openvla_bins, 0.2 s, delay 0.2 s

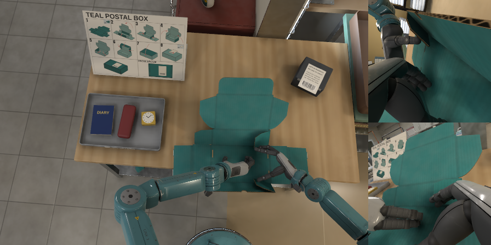R 285 159 1219, -87 15 47, 0 -95 31, 96, tips 16 -11 123, 21 104 125, 4 106 125. L 202 146 1249, 7 -30 95, -100 -5 5, 65, tips 12 -7 124, 17 -86 125, 4 -88 125. Base. Camera 1249, 0 -31 -95

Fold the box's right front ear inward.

128 128 128 128 128 128 255 128 128 128 128 128 128 128 128 128 128 128 128 128 128 128 174 128 128 128 128 128 128 128 128 128 128 128 128
